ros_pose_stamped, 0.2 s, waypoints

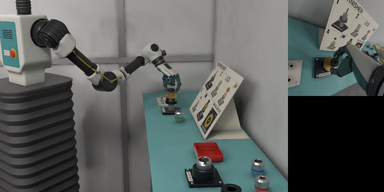R 547 -410 126, 1 1 -100, 18 -98 -1, 39, tips 15 20 124, 24 74 126, 6 74 126, -10 40 66, -21 39 59. Base. Camera -884 -1445 578, 73 63 -27, 65 -76 -2
pose: {position: {x: 0.5471, y: -0.4097, z: 0.1262}, orientation: {x: -0.996, y: -0.091, z: -0.008, w: 0.005}}
gripper: {position: 0.0387}
thumb: {thumb_x: 0.0148, thumb_y: 0.0199, thumb_z: 0.1242}
index: {index_x: 0.0239, index_y: 0.0735, index_z: 0.1256}
middle: {middle_x: 0.0063, middle_y: 0.0737, middle_z: 0.1256}
ring: {ring_x: -0.0101, ring_y: 0.0404, ring_z: 0.0657}
little: {little_x: -0.0212, little_y: 0.0385, little_z: 0.0591}
base: {forward: 0.0000, left: 0.0000, turn_left: 0.000}

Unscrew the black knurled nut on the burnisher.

pose: {position: {x: 0.5466, y: -0.4087, z: 0.1275}, orientation: {x: -0.987, y: 0.161, z: -0.004, w: 0.003}}
gripper: {position: 0.0385}
thumb: {thumb_x: 0.0149, thumb_y: 0.0200, thumb_z: 0.1243}
index: {index_x: 0.0239, index_y: 0.0733, index_z: 0.1256}
middle: {middle_x: 0.0063, middle_y: 0.0739, middle_z: 0.1257}
ring: {ring_x: -0.0102, ring_y: 0.0404, ring_z: 0.0658}
little: {little_x: -0.0209, little_y: 0.0385, little_z: 0.0592}
base: {forward: 0.0000, left: 0.0000, turn_left: 0.001}
